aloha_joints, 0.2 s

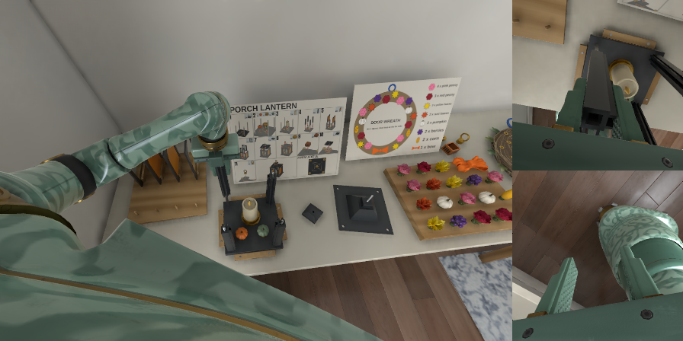R joints 53 78 -123 139 40 -69 22, 123 -313 160, 1 -1 -100, -99 12 -1, 48. L joints 27 43 -37 113 98 -130 -59, 378 260 243, 0 -1 -100, 50 -86 0, 26. Torso joints 488. Base. Head 24 55. Camera 92 29 754, 52 23 -82, 40 -92 0
[0.478, 0.748, -0.645, 1.971, 1.707, -2.271, -1.029, 0.23, 0.927, 1.362, -2.153, 2.425, 0.698, -1.210, 0.380, 0.44, 0.488, 0.000, 0.000, 0.000, 0.413, 0.964]

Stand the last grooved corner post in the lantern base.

[0.390, 0.692, -0.620, 1.893, 1.531, -2.158, -1.173, 0.12, 0.927, 1.362, -2.153, 2.425, 0.697, -1.209, 0.380, 0.44, 0.488, 0.000, 0.000, 0.000, 0.413, 0.962]
